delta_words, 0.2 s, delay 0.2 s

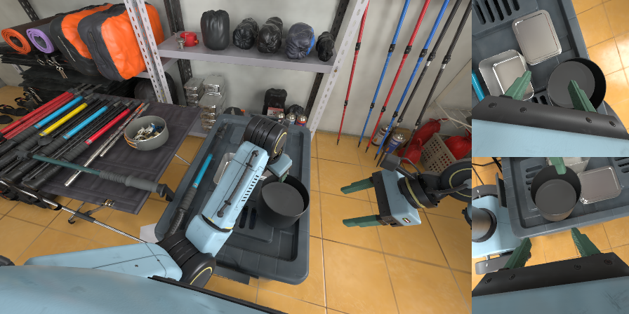R 280 428 224, -55 81 20, 29 -4 96, 80. L 107 451 355, 22 93 31, 67 8 -74, 75. Camera 1049, 0 74 67, 100 0 0

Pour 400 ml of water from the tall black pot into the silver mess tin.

R right 0 tipaway 0 close 6 L left 1 tipaway 0 close 5
